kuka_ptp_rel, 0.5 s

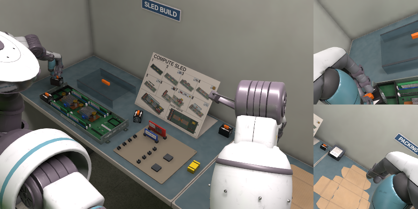R joints 4 81 61 119 90 -103 21, 429 -545 531, 0 0 -100, 100 0 0, 119, tips 21 -14 152, 30 130 154, 6 130 155. L joints 108 90 -107 100 61 -49 46, 612 674 135, -2 0 -100, -92 -40 2, 5, tips 21 -45 153, 33 -71 154, 9 -71 154. Torso joints 528. Base. Camera -206 -756 1133, 60 52 -60, 67 -75 2

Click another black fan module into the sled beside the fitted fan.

L: PTP_REL {A1 -1.66, A2 3.25, A3 0.92, A4 -0.51, A5 15.65, A6 7.20, A7 -29.63}
L: GRIP(0.0)
